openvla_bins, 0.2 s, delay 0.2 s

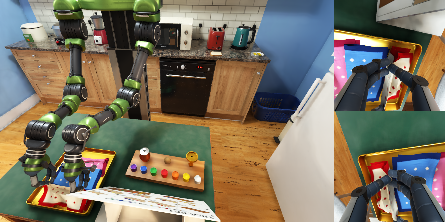R -509 302 696, -2 85 53, 21 -52 83, 0, tips 0 -5 142, 12 6 144, -12 5 144. L -354 315 679, -2 85 53, -7 53 -85, 0, tips 0 6 142, 12 -7 144, -12 -7 144. Base. Camera 1534, 0 -78 -63

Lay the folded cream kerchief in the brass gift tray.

129 127 138 134 129 127 1 128 128 128 128 128 128 128 128 128 129 127 138 134 128 127 0 128 128 128 128 128 128 128 128 128 128 128 128
